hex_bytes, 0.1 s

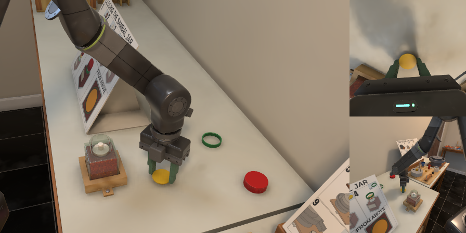R 18 608 586, 0 100 0, 88 0 -48, 47. Base. Camera 628, 5 59 81, 100 -8 0

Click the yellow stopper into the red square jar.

8067FE7B37F08117C7A8B800800800
